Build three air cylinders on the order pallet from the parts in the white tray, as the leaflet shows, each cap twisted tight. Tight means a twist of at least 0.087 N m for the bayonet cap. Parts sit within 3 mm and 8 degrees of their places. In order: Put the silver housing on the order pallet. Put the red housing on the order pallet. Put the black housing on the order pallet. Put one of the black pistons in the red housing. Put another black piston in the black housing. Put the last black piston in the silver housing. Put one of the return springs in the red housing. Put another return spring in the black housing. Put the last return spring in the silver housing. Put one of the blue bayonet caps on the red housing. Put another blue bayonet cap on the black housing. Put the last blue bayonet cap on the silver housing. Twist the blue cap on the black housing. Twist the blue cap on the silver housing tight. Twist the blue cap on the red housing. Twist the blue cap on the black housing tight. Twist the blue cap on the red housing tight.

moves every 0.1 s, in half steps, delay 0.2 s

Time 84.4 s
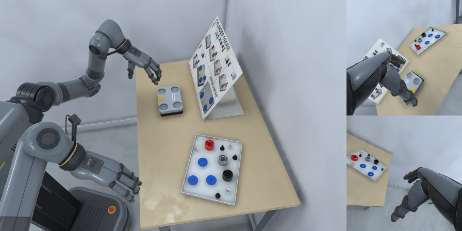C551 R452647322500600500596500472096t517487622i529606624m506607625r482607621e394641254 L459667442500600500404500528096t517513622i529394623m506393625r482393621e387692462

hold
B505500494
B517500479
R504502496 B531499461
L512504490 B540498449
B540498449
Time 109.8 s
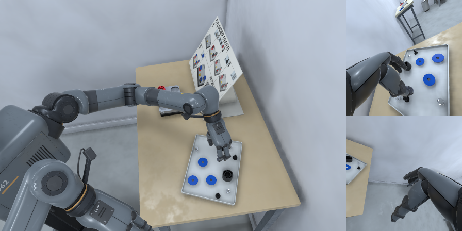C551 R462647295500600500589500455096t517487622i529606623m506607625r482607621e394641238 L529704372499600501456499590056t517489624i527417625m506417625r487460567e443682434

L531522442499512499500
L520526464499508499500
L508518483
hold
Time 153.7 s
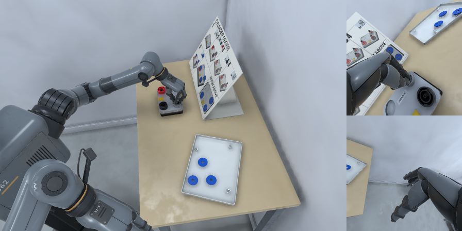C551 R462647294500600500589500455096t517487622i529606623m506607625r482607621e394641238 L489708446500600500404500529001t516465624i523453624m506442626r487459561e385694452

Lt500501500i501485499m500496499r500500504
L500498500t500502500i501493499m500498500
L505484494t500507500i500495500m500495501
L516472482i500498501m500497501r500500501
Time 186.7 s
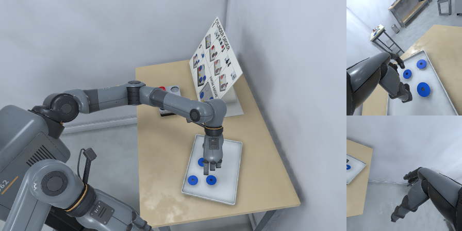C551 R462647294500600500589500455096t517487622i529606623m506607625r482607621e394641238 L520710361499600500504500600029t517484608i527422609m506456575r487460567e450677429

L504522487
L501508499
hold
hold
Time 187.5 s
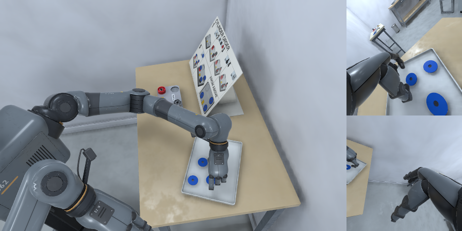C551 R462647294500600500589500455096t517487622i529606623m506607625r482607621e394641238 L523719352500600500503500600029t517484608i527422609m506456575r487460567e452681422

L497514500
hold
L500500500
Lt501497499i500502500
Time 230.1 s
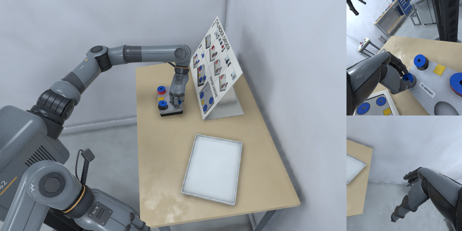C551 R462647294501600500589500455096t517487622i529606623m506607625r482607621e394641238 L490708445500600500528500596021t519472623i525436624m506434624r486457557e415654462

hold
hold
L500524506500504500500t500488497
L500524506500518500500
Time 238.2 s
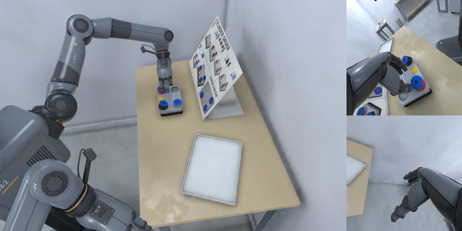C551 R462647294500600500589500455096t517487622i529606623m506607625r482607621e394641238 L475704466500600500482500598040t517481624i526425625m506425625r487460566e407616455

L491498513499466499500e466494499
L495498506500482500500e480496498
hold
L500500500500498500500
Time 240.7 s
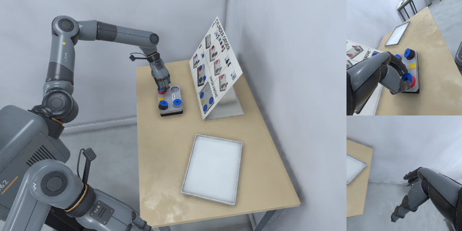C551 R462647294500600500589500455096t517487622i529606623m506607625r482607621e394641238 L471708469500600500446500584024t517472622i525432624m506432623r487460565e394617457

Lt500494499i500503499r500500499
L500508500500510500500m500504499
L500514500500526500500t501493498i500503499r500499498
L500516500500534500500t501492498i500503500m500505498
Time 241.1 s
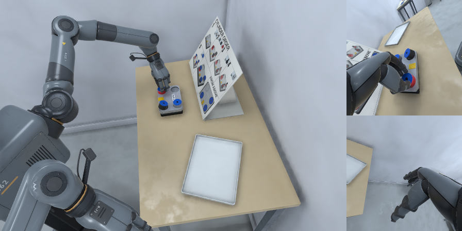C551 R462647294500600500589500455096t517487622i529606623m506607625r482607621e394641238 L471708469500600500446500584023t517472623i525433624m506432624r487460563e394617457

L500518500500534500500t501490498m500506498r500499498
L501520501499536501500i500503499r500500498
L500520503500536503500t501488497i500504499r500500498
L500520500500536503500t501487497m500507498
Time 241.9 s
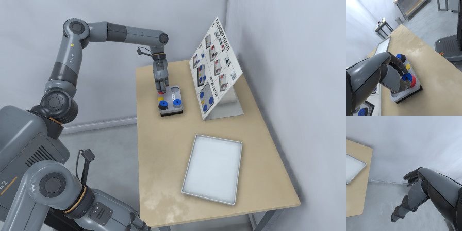C551 R462647294501600500589500455096t517487622i529606623m506607625r482607621e394641238 L471708469501600501490499599022t518472623i525435623m506432624r487458559e404621458

hold
L501522501499502501500t501485496r500499499
L501522501499514501500
L501522501499530501500
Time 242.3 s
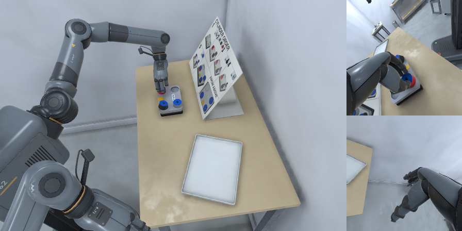C551 R462647294501600500589500455096t517487622i529606623m506607625r482607621e394641238 L471708469501600501494499600022t517472622i525435623m506432624r487458558e405622458

L501520501500538503500m500508498r500500499
L501522501501540501500
L501522501499540501500
L500522503499540501500
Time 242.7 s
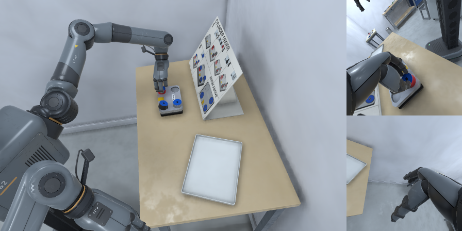C551 R462647294501600500589500455096t517487622i529606623m506607625r482607621e394641238 L471708469500600501512499599022t518472623i525436623m506433624r486457557e409623457

L500522503499542501500
L503522503499542501500t500486497m500507498
L503520503499540501500
L501522501501538501500i500503500m500506498
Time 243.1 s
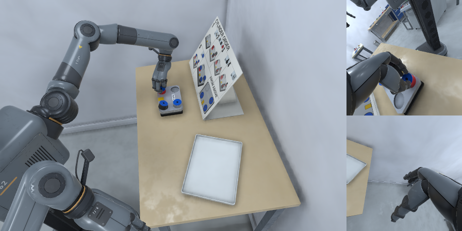C551 R462647294501600500589500455096t517487622i529606623m506607625r482607621e394641238 L470708469501600501540499592022t518472623i525436623m506433624r486457556e414624457

L501522501500528503500t499487497
Lt499488497
Lt500489497i500502499m500505498
Lt500490497
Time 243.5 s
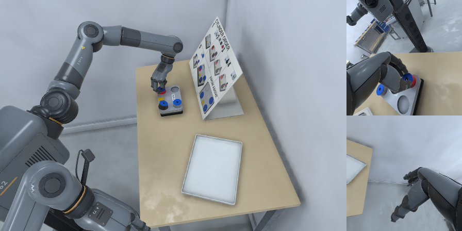C551 R462647294501600500589500455096t517487622i529606623m506607625r482607621e394641238 L470708469500600501561499579022t518472623i525436624m506433624r486457556e417624456

L501522501500502500500i500501500
L501522501500514500500t500488497i500503500
L503524503499528501500t501484496i500505499m500508498
L503524503499536501500t501483495
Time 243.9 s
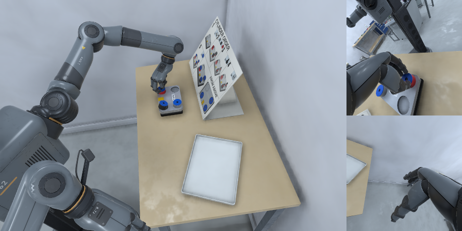C551 R462647294501600500589500455096t517487622i529606623m506607625r482607621e394641238 L470708469500600501563499578022t518472623i525436623m506432624r486457556e417624456

L504526501499536501500
L503526500499526501500
hold
L501526501t499484496
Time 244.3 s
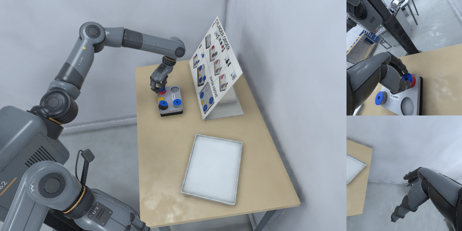C551 R462647294501600500589500455096t517487622i529606623m506607625r482607621e394641238 L470708470501600501579499562022t518472623i525436623m506433624r486457556e419624455

hold
hold
L503526503499514501500t500486496i500504500m500506498
L503526503499530501500
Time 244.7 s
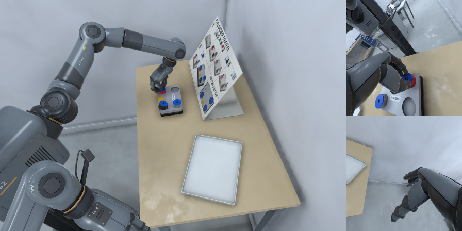C551 R462647294501600500589500455096t517487622i529606623m506607625r482607621e394641238 L470708469501600501581499558022t518473623i525436623m506433624r486457556e419624455

L503526503499536501500t500487497i500503500
L504526501499536501500
L504526501499526501500
L503526500499512501500t500488497
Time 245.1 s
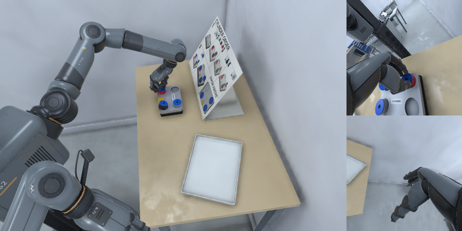C551 R462647294501600500589500455096t517487622i529606623m506607625r482607621e394641238 L470708470501600501590499544022t518472623i525436623m506433624r486457556e419624455

hold
hold
L503498503
L503492503i500502500m500505499
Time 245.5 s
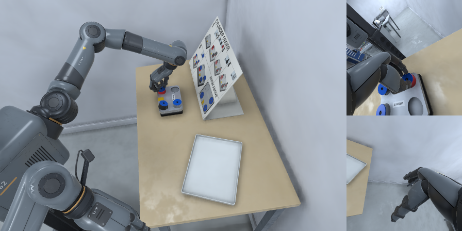C551 R462647294501600500589500455096t517487622i529606623m506607625r482607621e394641238 L470708470501600501594499534022t519473623i525436623m506433624r486457556e419624455

L501494501t499492498i500500499m500503499r500501502
Lt500501500i500496500m500500499r500503506
Lt500506501i501494501m500497500r500501507
Lt500507501m500497500r500501508
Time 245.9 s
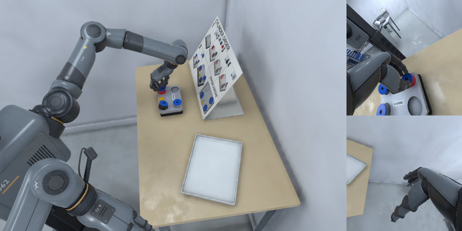C551 R463647295500600500589500455096t517487622i529606623m506607625r482607621e394641238 L471708470500600500594500533021t517471623i525435624m506432625r486457557e418624455

hold
hold
Li500499500
L499496499
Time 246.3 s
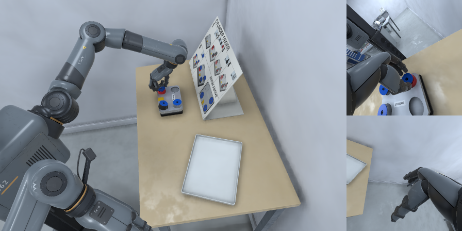C551 R462647294500600500589500455096t517487622i529606623m506607625r482607621e394641238 L471707470500600500594500533032t517477624i526429625m506429624r487459566e418624455

L499488499
L500480497500498500500t500502500i500497500m500498500
L502484486500484500500t500503500i500496500m500496500
L504494469500468500500t500503500i500497500m500497500
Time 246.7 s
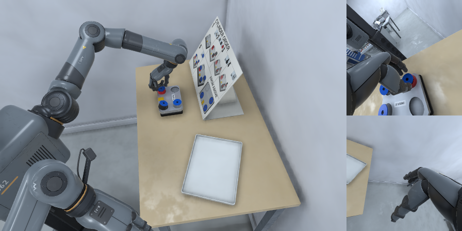C551 R462647294500600500589500455096t517487622i529606623m506607625r482607621e394641238 L471705470500600500594500533033t517478624i526428625m506428624r487460566e417624456

L507498454500454500500
L509498446500444500500
L509498443500438500500
L507498442497438500500
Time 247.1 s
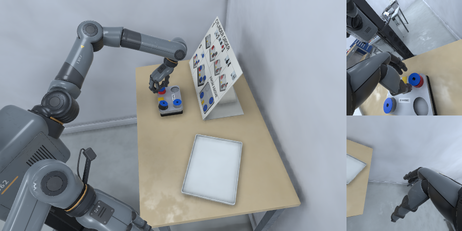C551 R462647294500600500589500455096t517487622i529606623m506607625r482607621e394641238 L472704464500600501585500553039t517481624i526425625m506425624r487460566e416623456

L507496442497440500500
L508496444499442499500
L505498456499452499500
L503498470499468499500
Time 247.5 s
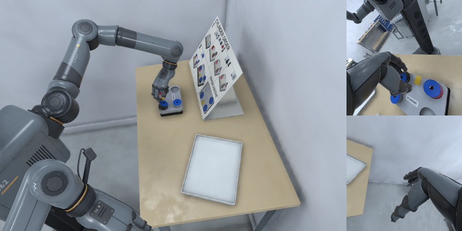C551 R462647294500600500589500455096t517487622i529606623m506607625r482607621e394641238 L474703451500600501553500585040t517481624i526425625m506425624r487460566e411622457

L502500486499484499500
hold
hold
L500500500
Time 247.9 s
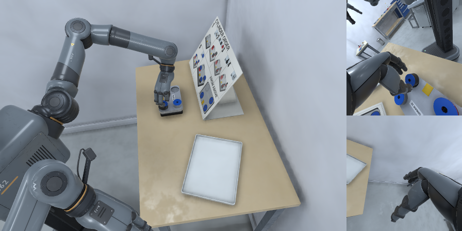C551 R462647294500600500589500455096t517487622i529606623m506607625r482607621e394641238 L475703444500600500529499596040t517481624i526425625m506425624r487460566e406621457

Lt500502500i500498500m500498500
L499500499500510500500t500508500i501492500m500492500
L499500499500520500500t500508500
L501500499501530501500
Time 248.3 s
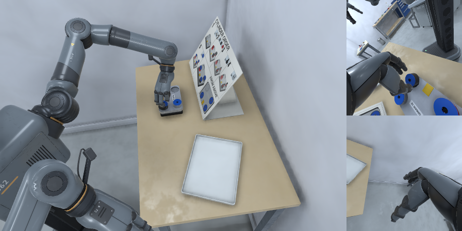C551 R462647294500600500589500455096t517487622i529606623m506607625r482607621e394641238 L475703444500600500530500595042t517482624i526424625m506424624r487460566e406621457

L501500499501536501500
L500498497500538500500
L499498499500538500500
L499498499500538500500
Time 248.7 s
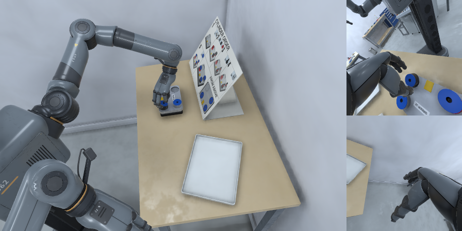C551 R462647294500600500589500455096t517487622i529606623m506607625r482607621e394641238 L475703444500600500552500586055t517489624i527417625m506417624r487460566e410621457

L500500500500538500500
L500500500500536500500
L499498499501534501500
L499498499501528501500
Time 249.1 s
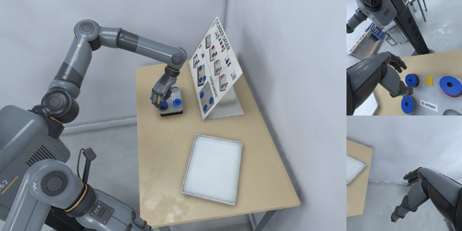C551 R462647294500600500589500455096t517487622i529606623m506607625r482607621e394641238 L475703444500600500574500567056t517489624i527417625m506417624r487460566e415622456

L499500499500520500500
L499500499500510500500
L500500500
hold
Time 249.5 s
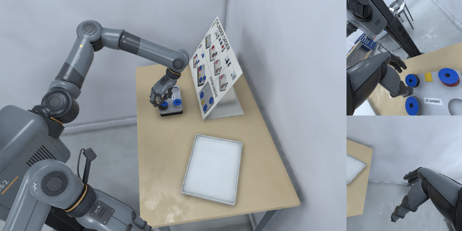C551 R462647294500600500589500455096t517487622i529606623m506607625r482607621e394641238 L474703443500600500585500552056t517489624i527417625m506417624r487460566e417623455

hold
L497514503t500497500i500503500m500503500
L496528504t500495500i500501500m500501500
L496530504t500489499i500504499m500504499r500500498
L499526501t500498500i500501500m500501500r500501500
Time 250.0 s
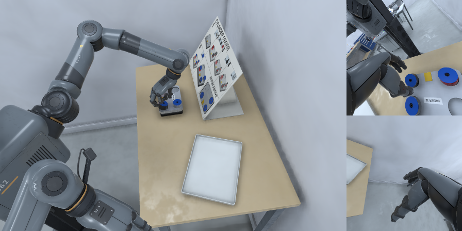C551 R462647294500600500589500455096t517487622i529606623m506607625r482607621e394641238 L474704444500600500585500552055t517489624i527418625m506418625r487460566e417623455

L501520501t500502500i500501500m500501500r500500501
L501514501
L503510500
L504506501
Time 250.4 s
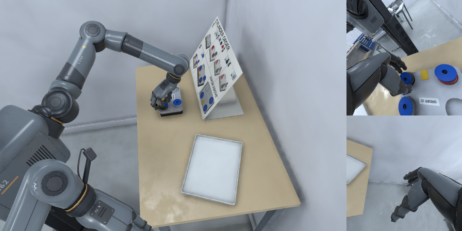C551 R462647294500600500589500455096t517487622i529606623m506607625r482607621e394641238 L474710444500600500585500552047t517484623i527420625m506420624r487460566e419623455

L504504501
L504502501
L503502500
L501504501
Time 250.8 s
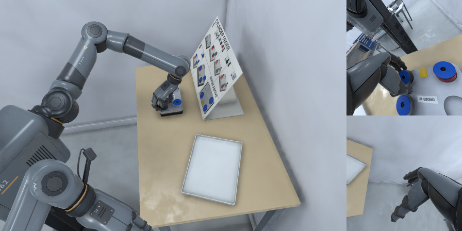C551 R462647294500600500589500455096t517487622i529606623m506607625r482607621e394641238 L475711445500600500585500552049t517486623i527420625m506420624r487460567e421624454

L501504501
L503504500
L503502500
hold
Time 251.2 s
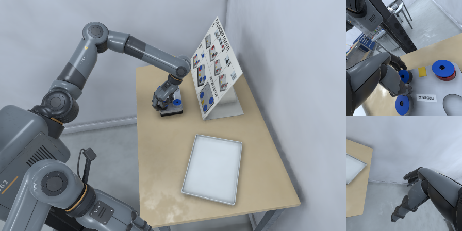C551 R462647294500600500589500455096t517487622i529606623m506607625r482607621e394641238 L476712445500600500585500552049t517486623i527420625m506420624r487460567e422624454

L497498500
L494498497
L493498496
L494498497
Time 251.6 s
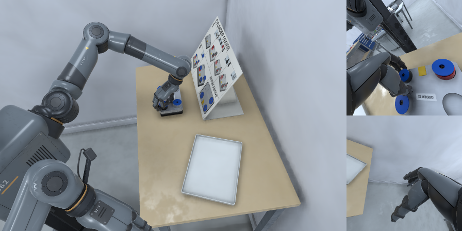C551 R462647294500600500589500455096t517487622i529606623m506607625r482607621e394641238 L476712445500600500585500552049t517486623i527420625m506420624r487460567e422624454

L496498499
hold
hold
hold
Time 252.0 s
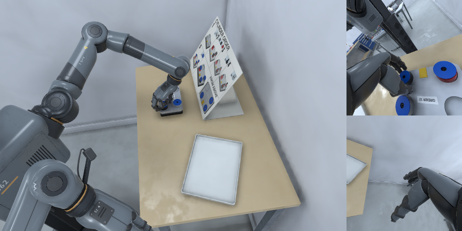C551 R462647294500600500589500455096t517487622i529606623m506607625r482607621e394641238 L474712444500600500585500552049t517486623i527420625m506420624r487460567e421624454

L500484500500496500500
L500470500500490500500t500497500i500503500m500502500
L499474499500482500500i500502500m500501500
L499486499500474500500t501486498i500506499m500506499r500500498
L499492499500470500500t500498500i500503500m500504500r500501500e480500507
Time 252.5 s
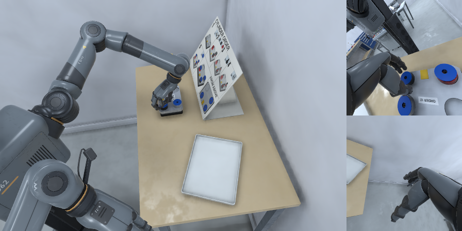C551 R462647294500600500589500455096t517487622i529606623m506607625r482607621e394641238 L474708444500600500583500556047t517484623i526422625m506421624r487460567e418623455

L500494500500468500500t501491499i500505500m500505500r500500499e479504508
L499494499500464500500t500505501i500500501m500500501r500500501
L497494500500464500500
L499492499499466499500
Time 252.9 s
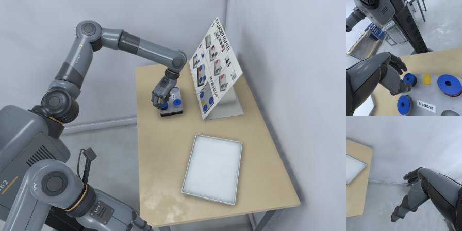C551 R462647294500600500589500455096t517487622i529606623m506607625r482607621e394641238 L474706444500600501570500572035t517478623i526426624m506426624r487460566e415623456

L499494499499466499500
L499494499500466500500
L499494499500468500500
L499496499500476500500
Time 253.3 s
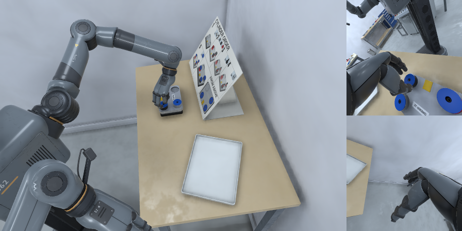C551 R462647294500600500589500455096t517487622i529606623m506607625r482607621e394641238 L474705444500600500548500588040t517481624i526425625m506425625r487460567e410622457

L500498500500484500500
L500498500500492500500
hold
hold
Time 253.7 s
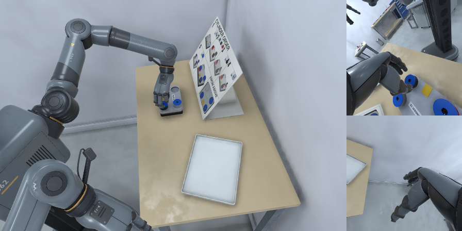C551 R462647294500600500589500455096t517487622i529606623m506607625r482607621e394641238 L474704444500600501530499595040t517482624i526425625m506425625r487460567e406621457

L499508501
L499514501
L500516500
L500514500
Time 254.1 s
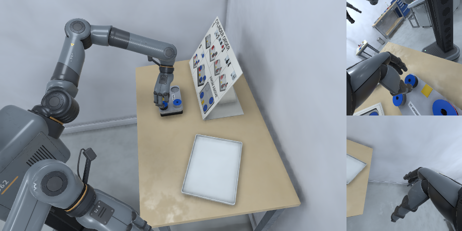C551 R462647294500600500589500455096t517487622i529606623m506607625r482607621e394641238 L474705444500600501529499596040t517482624i526425625m506425625r487460567e406621458

L500510500
L499506499
L499504499
hold
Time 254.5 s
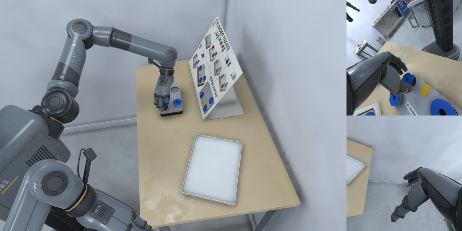C551 R462647294500600500589500455096t517487622i529606623m506607625r482607621e394641238 L474708444500600501529499596040t517482624i526425625m506425625r487460567e407621457

hold
Lt500497500i500504500m500503500
Lt500495500i499506500m500505500
Li499506500m500505500
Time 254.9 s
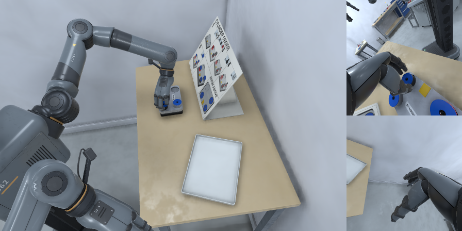C551 R462647294500600500589500455096t517487622i529606623m506607625r482607621e394641238 L474708444500600501529499596040t517482624i526425625m506425625r487460567e407622457

Lt500496500i500505500m500505500
Lt500496500m500504500
Lt500496500m500503500
Lt500495499i500504499m500503499
